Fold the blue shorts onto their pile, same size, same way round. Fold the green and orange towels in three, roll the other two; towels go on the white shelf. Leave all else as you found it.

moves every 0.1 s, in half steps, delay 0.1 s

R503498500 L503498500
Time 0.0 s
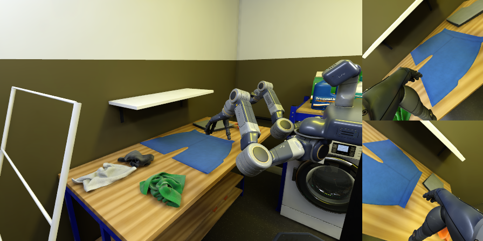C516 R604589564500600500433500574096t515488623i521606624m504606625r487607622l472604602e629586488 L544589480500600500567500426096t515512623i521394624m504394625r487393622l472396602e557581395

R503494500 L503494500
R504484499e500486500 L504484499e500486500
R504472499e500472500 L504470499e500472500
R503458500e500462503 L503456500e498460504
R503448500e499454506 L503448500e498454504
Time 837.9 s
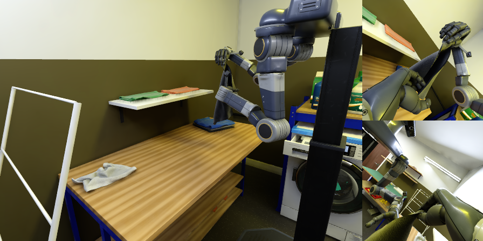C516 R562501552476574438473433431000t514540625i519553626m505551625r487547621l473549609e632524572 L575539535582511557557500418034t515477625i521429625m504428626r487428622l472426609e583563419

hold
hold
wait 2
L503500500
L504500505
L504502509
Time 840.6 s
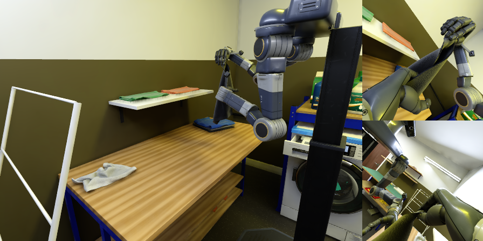C516 R562501552476574438473433431000t514540625i519553626m505551625r487547621l473549609e632524572 L576540541582511557557500418034t515477625i521429625m504428626r487428622l472426609e582563423

hold
hold
hold
hold
hold
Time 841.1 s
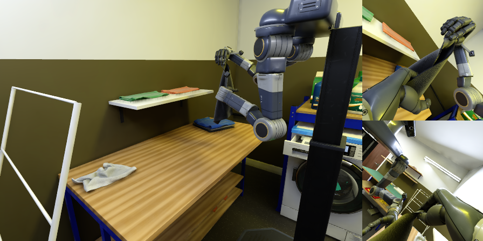C516 R562501552476574438473433431000t514540625i519553626m505551625r487547621l473549609e632524572 L576540541582511557557500418034t515477625i521429625m504428626r487428622l472426609e582563423

hold
hold
hold
hold
hold
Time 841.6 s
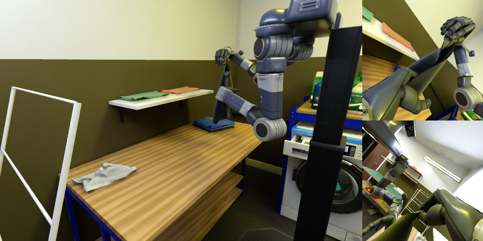C516 R562501552476574438473433431000t514540625i519553626m505551625r487547621l473549609e632524572 L576540541582511557557500418034t515477625i521429625m504428626r487428622l472426609e582563423

hold
hold
hold
hold
hold
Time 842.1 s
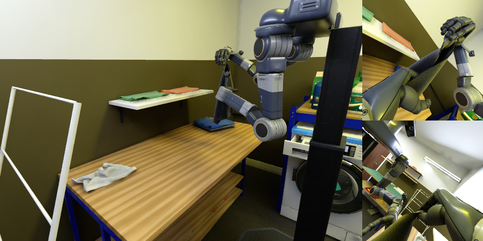C516 R562501552476574438473433431000t514540625i519553626m505551625r487547621l473549609e632524572 L576540541582511557557500418034t515477625i521429625m504428626r487428622l472426609e582563423

hold
hold
hold
hold
hold
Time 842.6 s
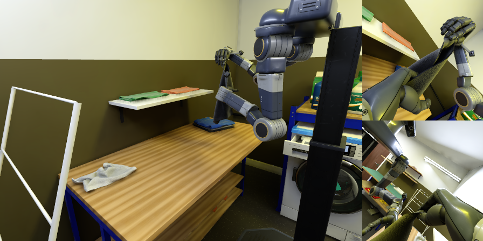C516 R562501552476574438473433431000t514540625i519553626m505551625r487547621l473549609e632524572 L576540541582511557557500418034t515477625i521429625m504428626r487428622l472426609e582563423

hold
hold
hold
hold
hold
hold
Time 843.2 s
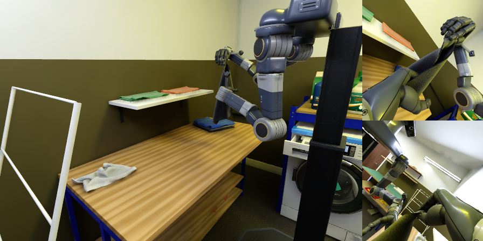C516 R562501552476574438473433431000t514540625i519553626m505551625r487547621l473549609e632524572 L576540541582511557557500418034t515477625i521429625m504428626r487428622l472426609e582563423

hold
hold
hold
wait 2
Lt500493500i500505500m500506500r500505500l501505500
hold
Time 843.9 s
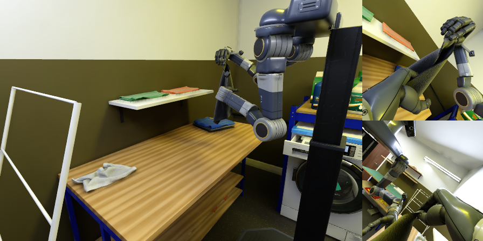C516 R562501552476574438473433431000t514540625i519553626m505551625r487547621l473549609e632524572 L576540541582511557557500418031t515476625i521430626m504430626r487429622l472427610e582563423

Lt500493500i500506500m500506500r500505500l500505500
Lt500495500i500506500m500506500r500505500l500505500
Lt500495500i500506500m500506500r500505500l500505500
Lt499495500i500506500m500506500r500505500l500506500
Lt499494500i500506500m500506500r500505500l500506500
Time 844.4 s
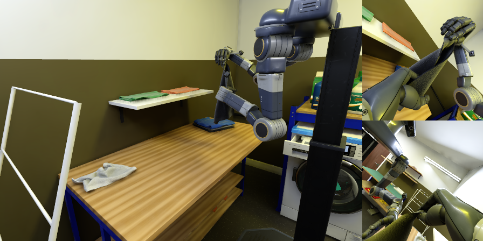C516 R562501552476574438473433431000t514540625i519553626m505551625r487547621l473549609e632524572 L576540541582511557557500418012t515466625i521440626m504440626r487438622l472436610e582563423

Lt500494500i500506500m500506500r500505500l500506500
Lt500494499i500506499m500506499r500505500l500506500
Lt500494499i500507499m500506499r500505500l500506500
Lt500493499m500506499r500505500l500506500
Lt500496499i500506499m500506499r500506500l500506500
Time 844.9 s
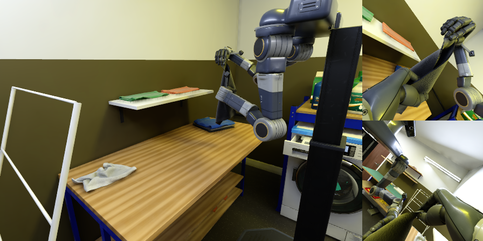C516 R562501552476574438473433431000t514540625i519553626m505551625r487547621l473549609e632524572 L576540541582511557557500418001t515462626i521446626m504447626r487446622l472446610e582563423

Lt500497499i500507498m500506499r500506500l501505499
Lt501492498i500504499m500503499r500505500
Lt502480494i499509497m501505497
Lt503470488i498514494m501508495
Lt504466484i498518492m501510494
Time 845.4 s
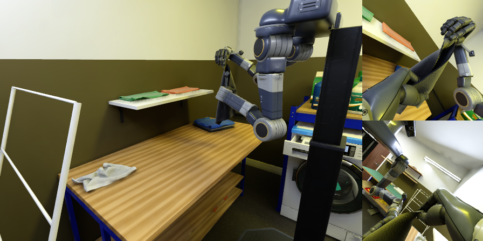C516 R562501552476574438473433431000t514540625i519553626m505551625r487547621l473549609e632524572 L576540541582511557557500418000t515462626i521447626m504449627r487453622l473451609e582563423

hold
hold
hold
hold
hold
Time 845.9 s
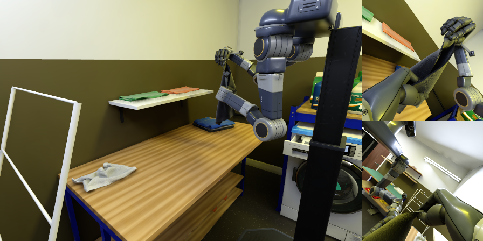C516 R562501552476574438473433431000t514540625i519553626m505551625r487547621l473549609e632524572 L576540541582511557557500418000t515461625i521447626m504449626r487453622l473451609e582563423

hold
hold
hold
hold
hold
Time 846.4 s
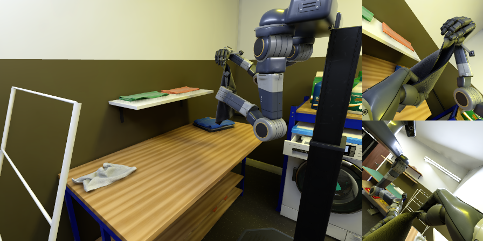C516 R562501552476574438473433431000t514540625i519553626m505551625r487547621l473549609e632524572 L576540541582511557557500418000t515461625i521447626m504449626r487453622l473451609e582563423

R502500499500504500500 L495498494499498506500
R503500500500510500500 L492496489497496510500
R506498501500518500500 L488494484496494515500
R508498501500522500500e533516498 L483492480497492520500
R510500503500526500500 L479490478497492522500
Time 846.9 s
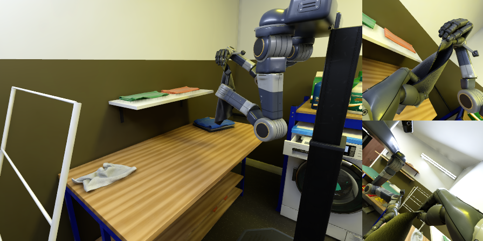C516 R562501553468574441465433435000t514540625i519553626m505551625r487547621l473549609e637527571 L573540538577521560560505420000t515461625i521447626m504449626r487453622l473451609e582563422

R507502502501528502500 L479490478495492524500
R507502502501528502500 L479488478495492524500t504468485
R507502502500528500500 L479488478493492525500
R507502500500528500500 L479488478493492525500
R507502500500526500500 L480486480496492525500
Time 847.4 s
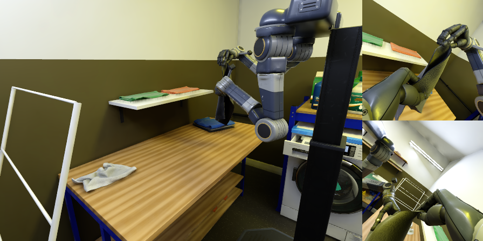C516 R564502555453574452449433446000t514540625i519553626m505551625r487547621l473549609e646534567 L567538533565541564564515425000t515461625i521447626m504449626r487453622l473451609e582563422

R509504498500526500500 L480486480496492525500
R508506497500528500500 L479486481496490525500
R506506498500528500500 L480486483495490524500
R506506498500528500500e528522477 L480486483495492524500
R505508496500528500500 L481484484493492525500
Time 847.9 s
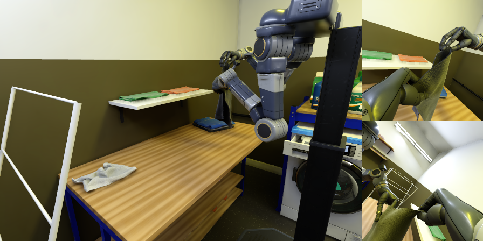C516 R565504556442574466436433462000t514540625i519553626m505551625r487547621l473549609e653541561 L560535529548557567565527429000t515461625i521447626m504449626r487453622l473451609e582563423

R505508496500528500500 L481484484495492526500
R505508496500528500500 L483484483496492525500
R504508495500528500500 L481484484495490524500
R502508493500526500500 L482484486495490524500
R504510492500526500500 L483484487495492524500
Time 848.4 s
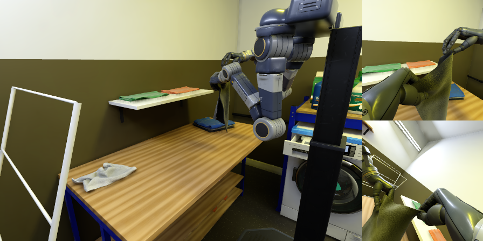C516 R566507556435574482429433480000t514540625i519553626m505551625r487547621l473549609e657548553 L553531525527570567564539434000t515461625i521447626m504449626r487453622l473451609e582563426

R505512494500528500500 L483482487495492526500
R505510494500528500500 L483482487495492526500
R504510492502528499500 L483482487495492524500
R503512490502528499500 L482482489495490524500
R503512490500528500500e501520462 L483482490496490525500
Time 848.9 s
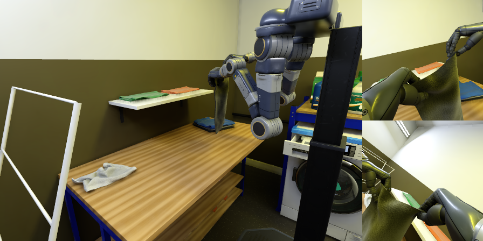C516 R566510556433574500426433500000t514540625i519553626m505551625r487547621l473549609e658555542 L547526522504576564558551436000t515461625i521447626m504449626r487453622l473451609e581563430

R501512492500528500500 L483484490495492526500
R501512492500528500500 L484482492493492525500
R502512489500526500500 L484480492495492524500
R500514487502528499500 L485482494495490524500
R500514487502528499500 L485482494496490525500
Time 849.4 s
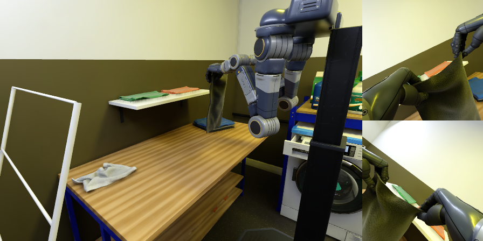C516 R566514554435574517428433519000t514540625i519553626m505551625r487547621l473549609e655560529 L542522521480578560550560438000t515461625i521447626m504449626r487453622l473451609e580563434

R500512487500526500500 L486482495495492524500
R500512490500524500500 L489482496495494521500
R500510493500520500500 L492486496497494517500
R500508493502514499500 L493490498500496513500
R501504494502508499500 L497494500498498507500
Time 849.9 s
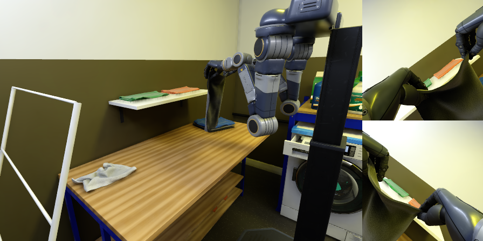C516 R566517552440574530434433533000t514540625i519553626m505551625r487547621l473549609e653563517 L538518520463574556543567439000t515461625i521447626m504449626r487453622l473451609e579563436

L500498497
hold
hold
hold
hold
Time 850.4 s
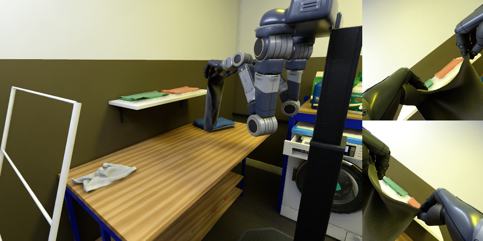C516 R566518552441574531434433534000t514540625i519553626m505551625r487547621l473549609e653563516 L537518520462575555542567439000t515461625i521447626m504449626r487453622l473451609e579563436

hold
hold
hold
hold
hold
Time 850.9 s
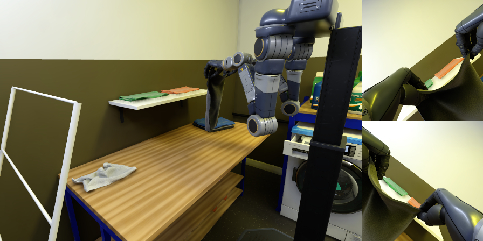C516 R566518552441574531434433534000t514540625i519553626m505551625r487547621l473549609e653563516 L537518520462575555542567439000t515461625i521447626m504449626r487453622l473451609e579563436

hold
hold
hold
hold
hold
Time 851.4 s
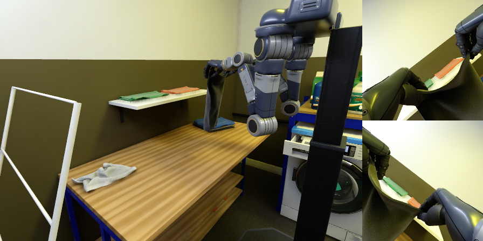C516 R566518552441574531434433534000t514540625i519553626m505551625r487547621l473549609e653563516 L537518520462575555542567439000t515461625i521447626m504449626r487453622l473451609e579563436

hold
hold
hold
hold
hold
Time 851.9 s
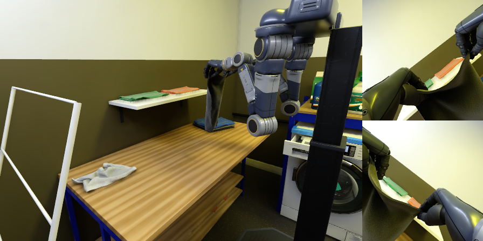C516 R566518552441574531434433534000t514540625i519553626m505551625r487547621l473549609e653563516 L537518520462575555542567439000t515461625i521447626m504449626r487453622l473451609e579563436

hold
Re496500488
Le507500500
R502502496 L503504498
R506508495 L505512496
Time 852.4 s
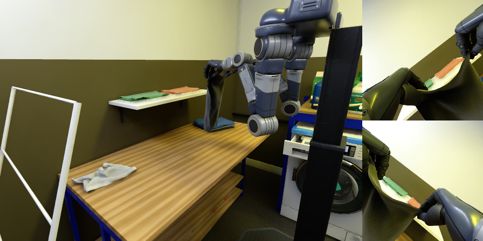C516 R566518552441574531434433534000t514540625i519553626m505551625r487547621l473549609e652563514 L538518520462575555542567439000t515461625i521447626m504449626r487453622l473451609e580563436

R508516494499500498500 L507520492499500498500
R510522490498500497500 L510528490496500498500
R512528489496500495500 L512534489496500498500
R513530490498500494500 L512540489495500496500
R513532490498500494500 L512542489495500496500
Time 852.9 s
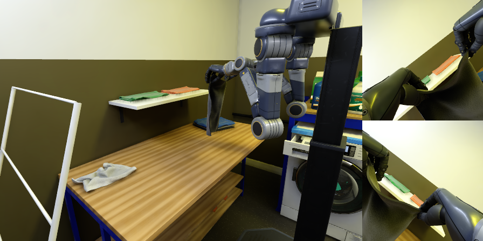C516 R569525550443577529431436535000t514540625i519553626m505551625r487547621l473549609e653562497 L540527518464577552544564436000t515461625i521447626m504449626r487453622l473451609e580563424

R513534490496500495500e508486434 L513542490495500496500
R512534489496500495500e509484438 L513542490495500496500
R512532489498500494500 L513542490495500496500
R513532490498500494500 L512542489496500498500
R514532489498500494500 L512542489496500498500
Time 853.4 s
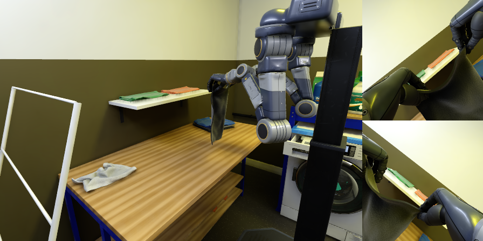C516 R572534548447581527428441537000t514540625i519553626m505551625r487547621l473549609e655558480 L543539515466581548546559434000t515461625i521447626m504449626r487453622l473451609e580561411

R514532489496500495500 L514542489495500496500
R513532490496500495500 L514542489495500496500
R513532490498500494500e523482473 L513540490495500496500
R511530492498500494500e527486480 L511538492
R510526493498500497500e521488485 L510534493496500498500
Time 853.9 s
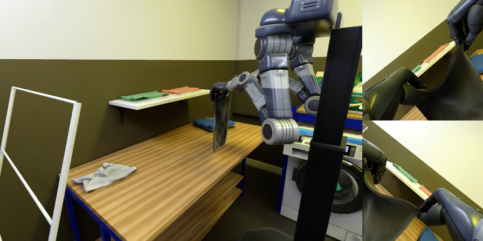C516 R575543545452584525425446538000t514540625i519553626m505551625r487547621l473549609e660552471 L546551512469584545548555431000t515461625i521447626m504449626r487453622l473451609e580558401

R509518496498500497500e517494490 L508524494496500498500
R508510497e512496496 L505514496
R503504498e506498498 L503506498
hold
hold
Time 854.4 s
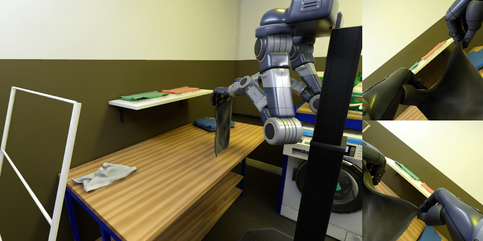C516 R576546545453585524424447539000t514540625i519553626m505551625r487547621l473549609e662551469 L547554512469585543548553430000t515461625i521447626m504449626r487453622l473451609e580557399

hold
hold
hold
R501498502 L501500502
hold
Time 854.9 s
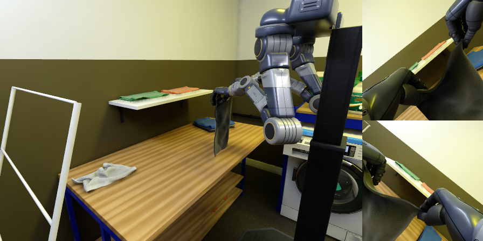C516 R576546545453585524424447539000t514540625i519553626m505551625r487547621l473549609e662551470 L547554512469585544548553430000t515461625i521447626m504449626r487453622l473451609e580557399

R503500500 L503498500
hold
hold
L502500499
hold
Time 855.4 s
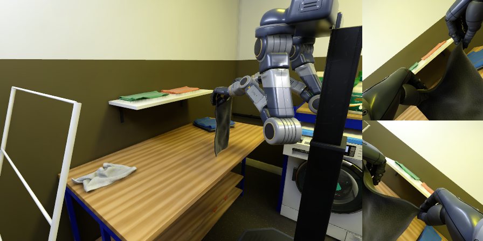C516 R576546545453585524424447539000t514540625i519553626m505551625r487547621l473549609e662551470 L547554512469585544548553430000t515461625i521447626m504449626r487453622l473451609e580557399

hold
hold
hold
hold
hold
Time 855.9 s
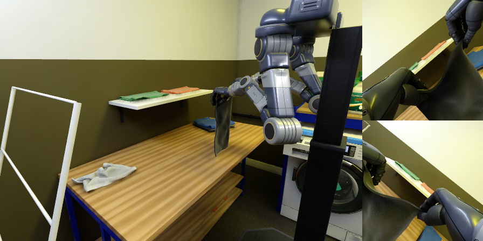C516 R576546545453585524424447539000t514540625i519553626m505551625r487547621l473549609e662551470 L547554512469585543548553430000t515461625i521447626m504449626r487453622l473451609e580557399

hold
hold
hold
hold
hold
R500508500 L500506500499500498500
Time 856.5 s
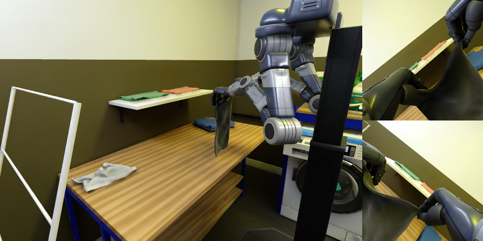C516 R576546545453585524424447539000t514540625i519553626m505551625r487547621l473549609e662551470 L547554512469585543548553430000t515461625i521447626m504449626r487453622l473451609e580557399

R498516501499500498500 L498514501
R498524504 L497522502499500498500
R495528506498500497500 L494526505496500498500
R492530509 L492526509496500498500
R488526511499502496500 L490522513498500497500
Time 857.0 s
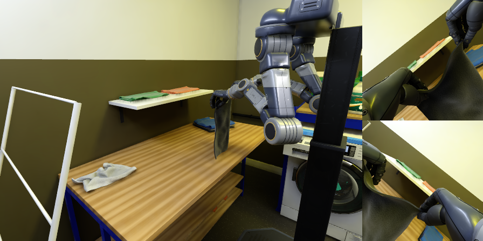C516 R575552546454586523423449539000t514540625i519553626m505551625r487547621l473549609e662552471 L546560513471586542549551429000t515461625i521447626m504449626r487453622l473451609e581557400

R484522515499502496500 L484520515
R478518521498500497500 L479516518497500500500
R475516523 L477514522496500498500
R473516525499500498500 L475514523
R474516522499500496500 L475514521497500500500
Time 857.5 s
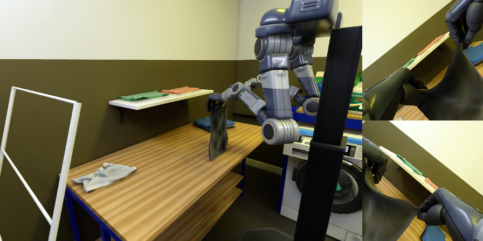C516 R569558551457588522422452540000t514540625i519553626m505551625r487547621l473549609e658557480 L540565518473588539550548428000t515461625i521447626m504449626r487453622l473451609e581560407

R475516521 L477516519497500500500
R477516519499500498500 L479516518499500498500
R477516519 L479516518499500498500
R477516519499500498500 L479516518499500498500
R478518521t504532485 L479516518499500498500
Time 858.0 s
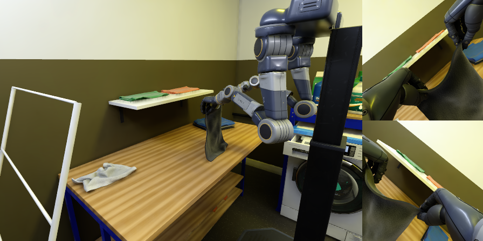C516 R562563558459589521421455541000t514540625i519553626m505551625r487547621l473549609e655561492 L533570524474589537551545427000t515461625i521447626m504449626r487453622l473451609e582562415

R477518519499500498500 L479516518497500500500
R477518519 L480518517
R479520518 L482520516
R480520517 L482520516
R480520517 L479520515
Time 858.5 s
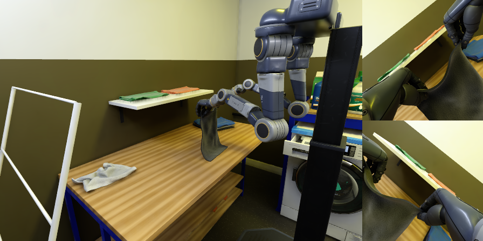C516 R555569563461590520420456541000t514540625i519553626m505551625r487547621l473549609e653563501 L527576529475590536551544426000t515461625i521447626m504449626r487453622l473451609e582563422

R480522517 L479522515
R480524517 L482524516
R479524515 L482524516
R479524515 L481524514
R482524516 L484522515
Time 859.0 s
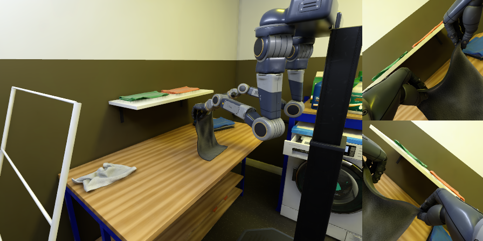C516 R549576569460590520420456541000t514540625i519553626m505551625r487547621l473549609e652563508 L521582534475590536551544426000t515461625i521447626m504449626r487453622l473451609e581563428

R484524515 L485524514
R485520514 L484522512
R490516510 L489516508
R492512506 L495512506
L497506502
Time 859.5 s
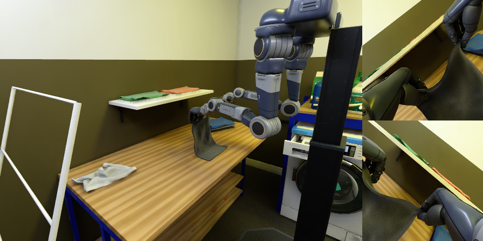C516 R544582573460590520420456541000t514540625i519553626m505551625r487547621l473549609e650563513 L517588538475590536551544426000t515461625i521447626m504449626r487453622l473451609e581563432

R502500499
hold
hold
hold
hold
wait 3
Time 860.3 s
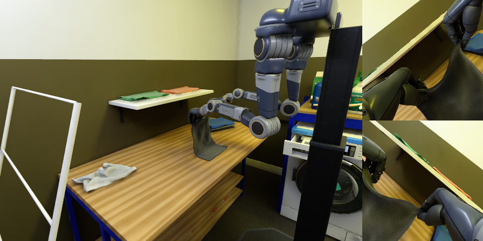C516 R544582573460590520420456541000t514540625i519553626m505551625r487547621l473549609e650563513 L517589538475590536551544426000t515461625i521447626m504449626r487453622l473451609e581563432

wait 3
L502498499
Re500506510 Le502506506
R500498497e500512513 Le502512506
Re497518510 Le500518507
R502496499e496522511 L502496499e500522507
Re495526514 Le499528508
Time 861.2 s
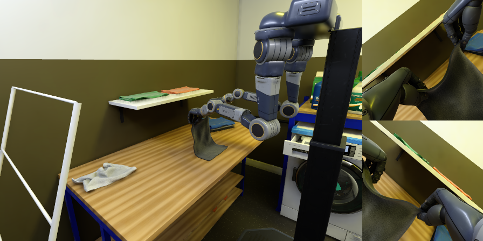C516 R544582573460590520420456541000t514540625i519553626m505551625r487547621l473549609e650567515 L517589538475590536551544426000t515461625i521447626m504449626r487453622l473451609e581567433

Re494530515 Le497532510
Re493534518 Le498534511
Re493536520 Le498538514
Re492538523 Le496540515
Re491538524 Le497540517
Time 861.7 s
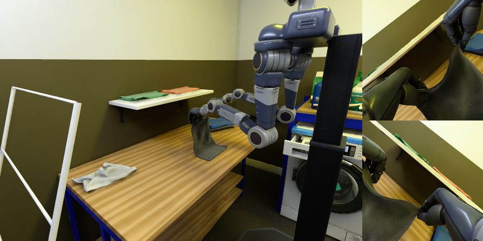C516 R544582573460590520420456541000t514540625i519553626m505551625r487547621l473549609e649577519 L517589538475590536551544426000t515461625i521447626m504449626r487453622l473451609e581577436

Re489536526 Le497540520
Re489536526 Le497538520
Re490534527 Le495538521
Re489532528 Le495536521
Re489528526 Le495532521
